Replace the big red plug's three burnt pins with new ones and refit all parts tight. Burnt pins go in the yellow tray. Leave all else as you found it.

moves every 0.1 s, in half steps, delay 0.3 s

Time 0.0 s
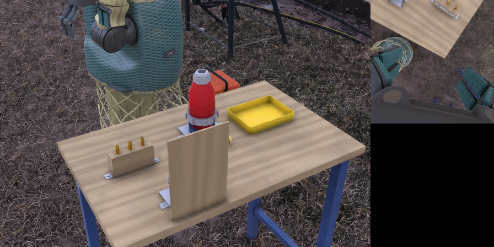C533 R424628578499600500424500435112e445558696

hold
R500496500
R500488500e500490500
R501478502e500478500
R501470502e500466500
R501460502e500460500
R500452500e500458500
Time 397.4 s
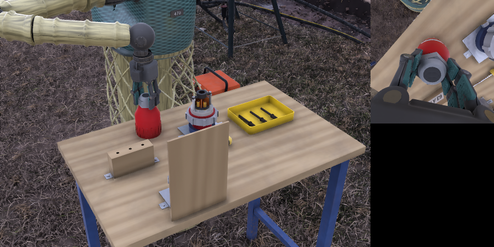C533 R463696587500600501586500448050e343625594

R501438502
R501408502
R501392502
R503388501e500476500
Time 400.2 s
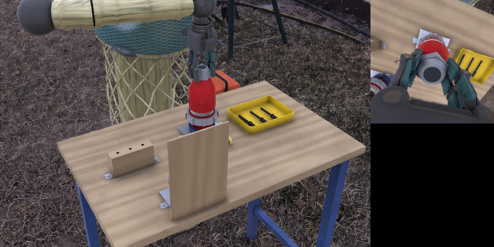C533 R511670586500600500587500549050e391612570

hold
R498502501
R498494501
R496496502
R497500503
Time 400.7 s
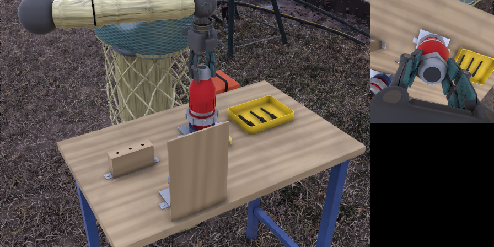C533 R511670586499600500587501549050e392612570

R499508503
R501510502
hold
R502510499
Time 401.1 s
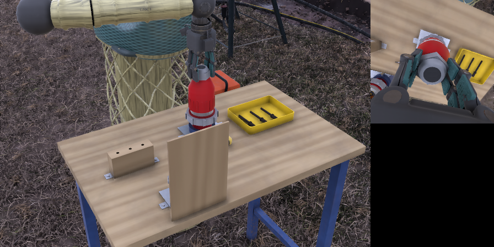C533 R510670587500600500587500549050e391612570

hold
hold
R502502499
R502494499
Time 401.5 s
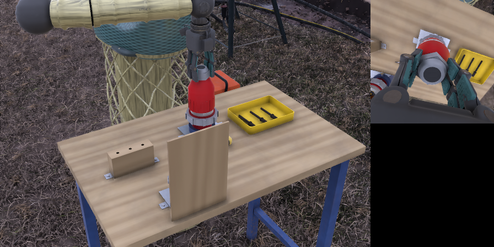C533 R510670587500600500587500549050e390612570

R502496499
R502500499e504508498
R500506500
R500510500
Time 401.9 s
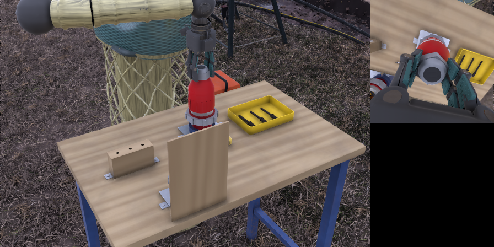C533 R510670586499600500587500549050e391611570

hold
hold
hold
R498502501
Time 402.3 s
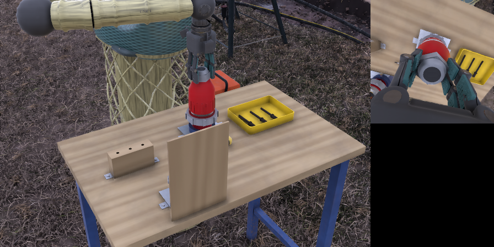C533 R510672586500600500587500549050e391613570

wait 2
R500504500500542500500
R500504500500586500500e498496501
R500504500500604500500
R502504499501604502500e500496500
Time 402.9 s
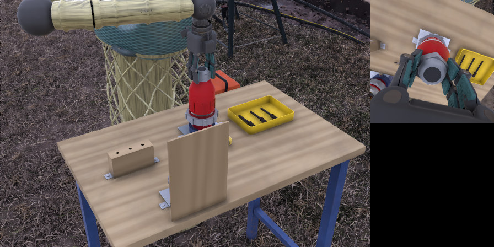C533 R510672586500600500592500538050e391612570

R502504499501604502500
R502504499501604502500e500494500
R502504499503606501500
R504504498503606501500e500494500
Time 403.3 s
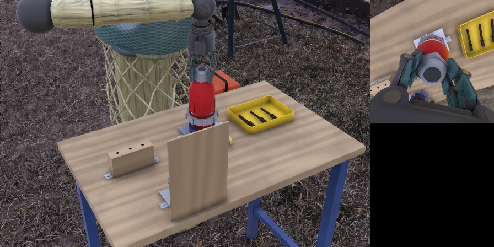C533 R510672586500600500596500472050e391611570

R503504497503604501500e502500499
R503504497503604501500
R503504497503604501500e503492501
R503504497503604501500
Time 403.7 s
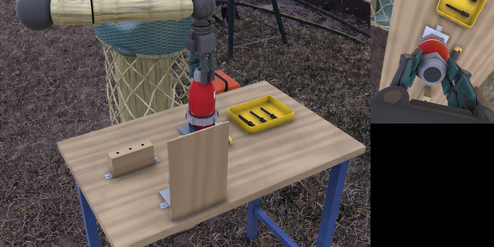C533 R510672586500600499548499412050e391609571

R502504495502604499500e498496501
R502504495504604498500
R502504495504606498500e496496502
R502504495504606498500
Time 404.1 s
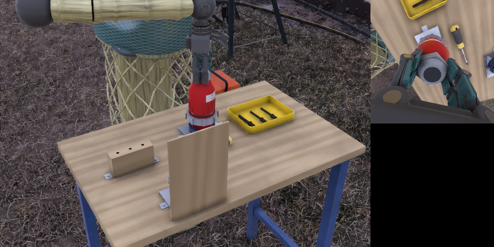C533 R510672586500600499472499404050e391607571

R500504496504604498500e495496502
R500504496504604498500
R500504496503604497500e493496503
R498504496501604497500e495500502
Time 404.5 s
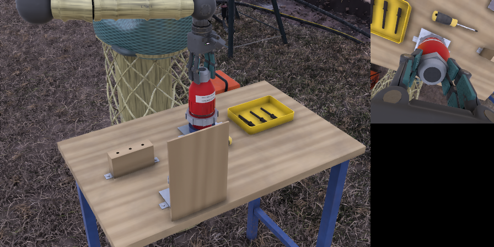C533 R510672586499600499408499460050e392604571

R498504496501604497500
R499504498501606497500e495494502
R499504498501600497500
R499504498501564497500
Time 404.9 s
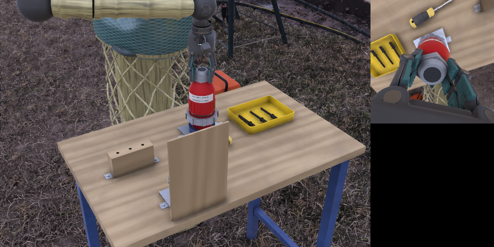C533 R510672586499600499407499536050e392602572

R499504498499526498500
hold
hold
R500500500500500500500
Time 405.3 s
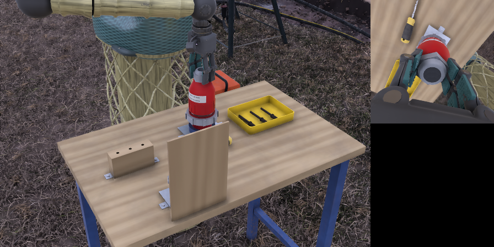C533 R510672586499600500435500576050e392600572

hold
hold
hold
R500498500
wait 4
R500500500500500500518
hold
hold
hold
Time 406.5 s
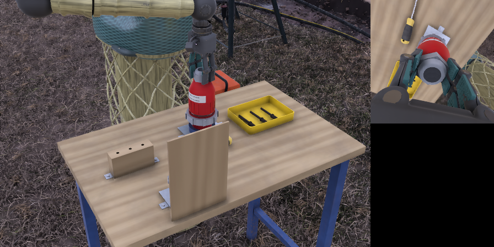C533 R510672586499600500435500576050e392600572

R501500502499478498500
R500502500499440498500e496508500
R499502498500412500500e497516497
R501502497500402500500
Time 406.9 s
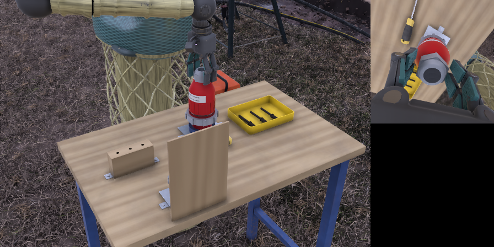C533 R510672586499600500434500575068e392600572

R504502498500402500500e498514496
R503498501499400498500
R503498501499400498500e497508499
R503500501500400500500e501510497
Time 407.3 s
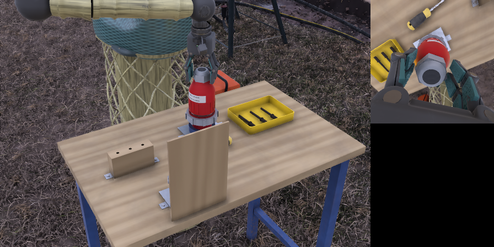C533 R510673586500600500402500519068e391602572

R503500501500400500500
R503498501500400500500e501510497
R501498502497400499500
R501500502497400499500e499510498
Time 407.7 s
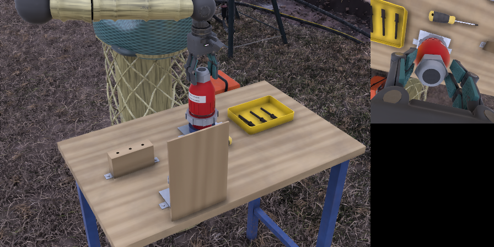C533 R511673586500600500416500446068e391604571

R502500504500402500500e501514497
R502500504500402500500
R501500502500400500500e501512497
R501498502500400500500
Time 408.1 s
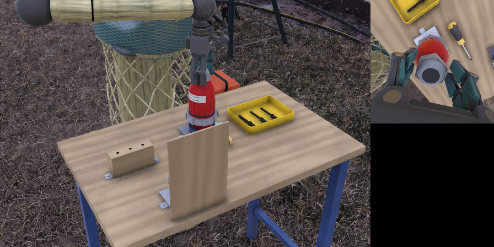C533 R511672586501600500476500403068e391606571

R499500503499400498500e497512499
R499500503499400498500
R499500503498400501500e504508498
R501498502498400501500
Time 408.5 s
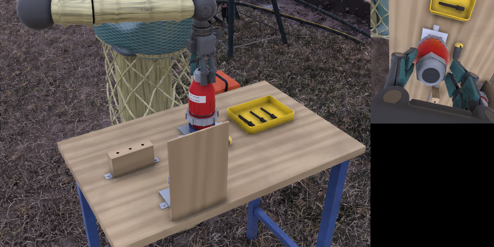C533 R511672586500600501557500418068e391609570

R501498502500400500500e499510498
R499498503499400498500
R498500501499400498500e496508500
R498500501500400500500e499514498
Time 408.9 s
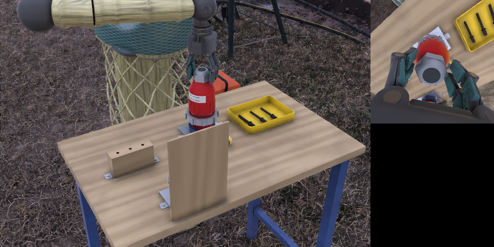C533 R511672587499600500598501480068e391611570

R500500500500400500500
R500500500500400500500e502508499
R498498501500402500500
R500498500499404498500e496508500
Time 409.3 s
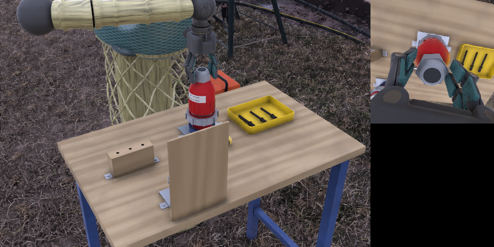C533 R510672587500600500590500545068e391612570

R500500500499434498500
R500502500500474500500
hold
R501498502
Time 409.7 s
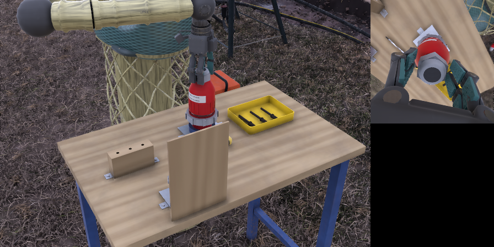C533 R510672586500600500538500592068e391614570

hold
hold
hold
R501498502
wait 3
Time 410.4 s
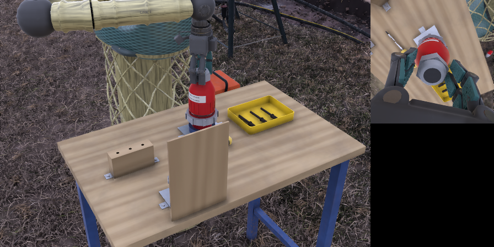C533 R510672586500600500534500594068e391614570

R501500502500500500472
hold
hold
hold
R501500502500516500500
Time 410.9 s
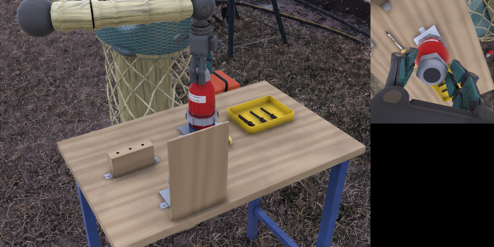C533 R510672587500600500534500594056e391614570

R501500502500554500500e500500500
R503500501500586500500
R503500501501598502500e504490500
R503500501501600502500e504492500
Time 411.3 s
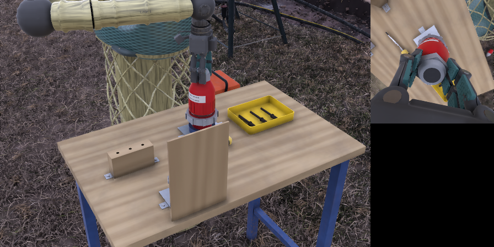C533 R510672587500600500543500590050e391614570

R503500501501600502500e502498499
R503500501503600501500
R503500501503600501500e504494500
R503500501503600501500
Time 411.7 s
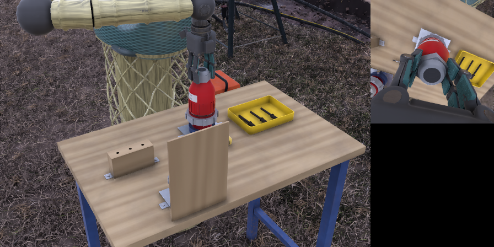C533 R510672587500600500593500538050e391612570

R502500499503600501500e503492501
R502500499503600501500
R502500499503600501500e500494500
R502500499504600500500
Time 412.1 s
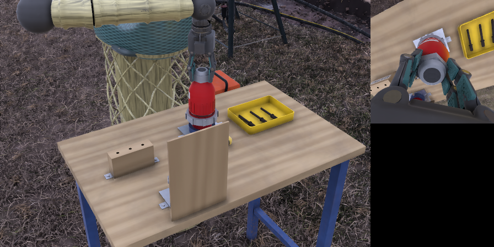C533 R511672587500600499593500464050e391610570

R501500497504600498500e499494503
R501500497502600499500e496496502
R501500497502600499500
R501500497504600498500e499492503
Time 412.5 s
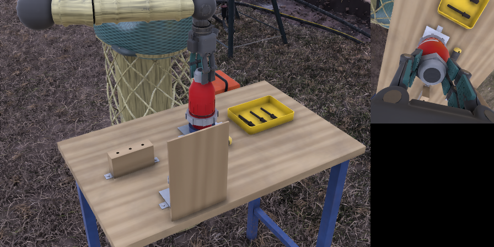C533 R511672587500600499542499409050e392608571

R501500497504600498500e496498502
R499500498504600498500
R499500498504600498500e495496502
R499500498504600498500
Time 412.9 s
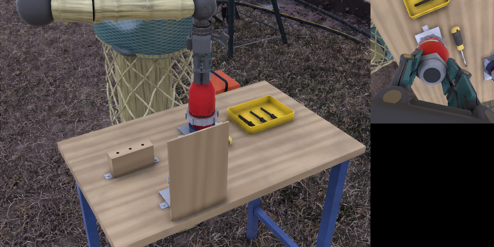C533 R511672586500600499478499403050e392606571

R499500498503600497500e493496503
R498500501503600497500
R498500501501600497500e495498502
R498500501501600497500
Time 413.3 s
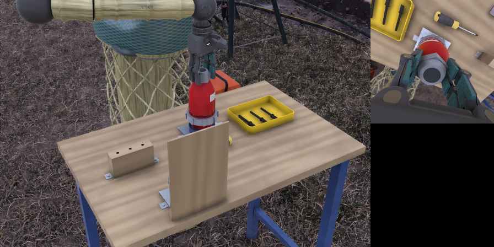C533 R511672586499600499417499445050e392604571

R498500501501598497500e493494503
R498500501501598497500
R499500503501598497500e493494503
R499500503501570497500
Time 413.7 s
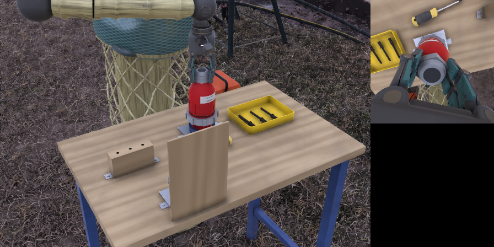C533 R510673586499600499404499527050e392602572

R501500502501530497500
hold
hold
R500500500501500497518
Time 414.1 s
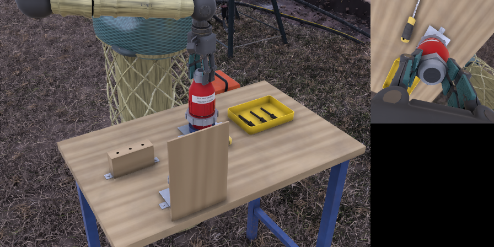C533 R510673586499600500435500576050e392600572

hold
hold
hold
hold
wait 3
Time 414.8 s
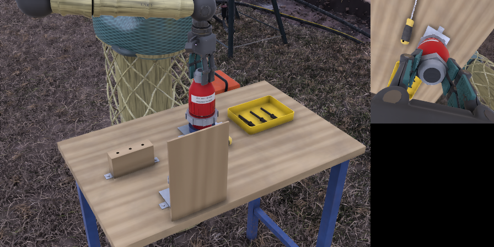C533 R510673586499600500436500576051e392600572

R501500502499486498500
R503500501499450498500e497506499
R503498501500416500500e503512497
R502500499498402501500
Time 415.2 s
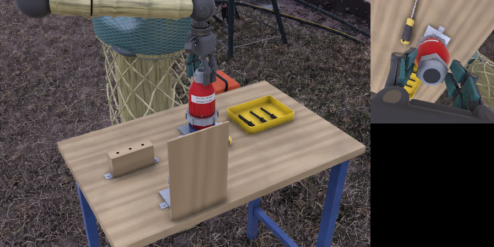C533 R510673586500600500432500574068e391600572

R502502499498400501500e498514496
R503498501500400500500
R503498501500400500500e501512497
R503500501499400498500
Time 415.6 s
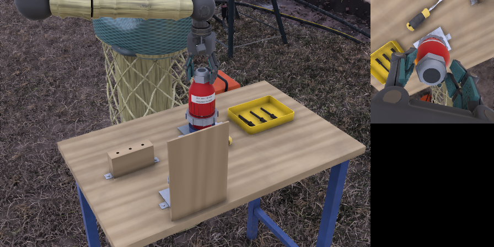C533 R510673586500600500401500514068e391603572

R503502501499400498500e499512498
R501498502500400500500
R501500502500400500500e501512497
R503500501500400500500
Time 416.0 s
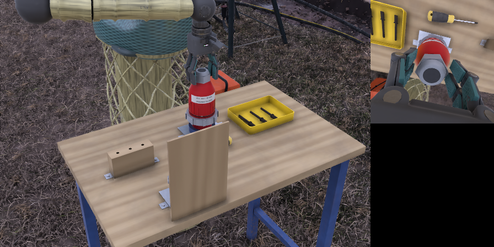C533 R511673586501600500414500450068e391604571

R501500502499400498500e499514498
R502498504497400499500
R502500504498402501500e503512497
R501500502500402500500
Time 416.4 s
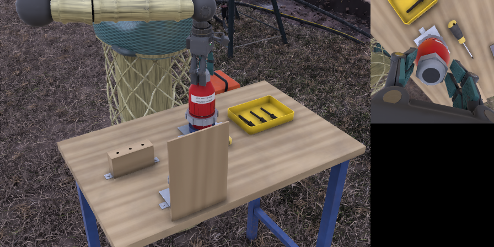C533 R511673586500600501481501402068e391607571

R501500502500400500500e499510498
R499498503499400498500
R499500503499400498500e497512499
R499500503500400500500
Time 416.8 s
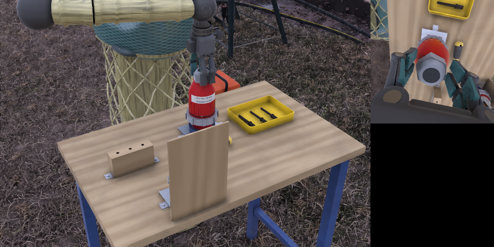C533 R511673586500600500554500416068e391609570

R499500503500400500500e502508499
R501500502499400498500
R498500501497400499500e497512499
R498498501498400501500
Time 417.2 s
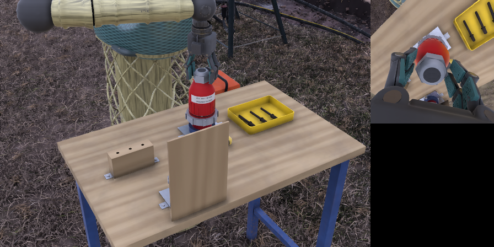C533 R511673587500600501594501467068e391610570

R498500501500400500500e497510499
R500500500500400500500
R500500500500400500500e497506499
R500500500499402498500e500510500
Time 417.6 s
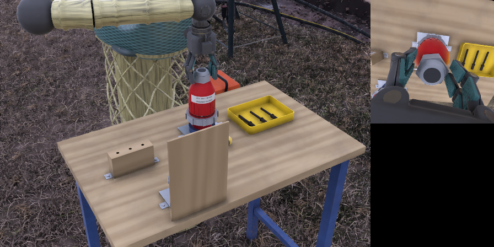C533 R510673587499600500591500541068e391612570

R500500500499428498500
R500500500500466500500
hold
hold
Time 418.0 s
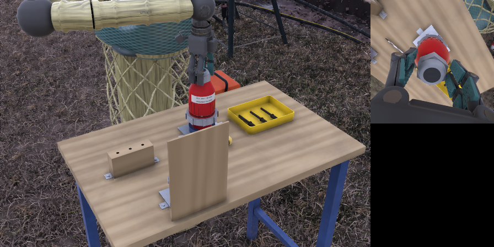C533 R510673586500600500541500591068e391614570

R501500502500502500472
hold
hold
hold
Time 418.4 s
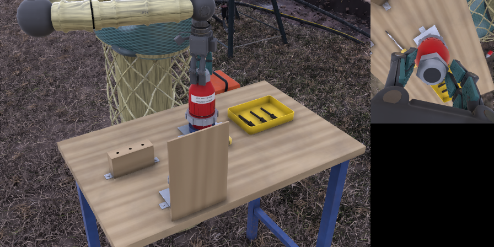C533 R510673586500600500533500594068e391614570

hold
R501500502500526500500e500500500
R501500502500568500500e500500500
R503500501501592502500
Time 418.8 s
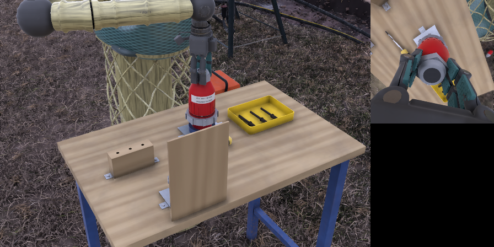C533 R510673586500600500534500594050e391614570

R503500501501598502500e506494499
R503500501501600502500
R503500501501600502500e504490500
R503500501503600501500e504496500
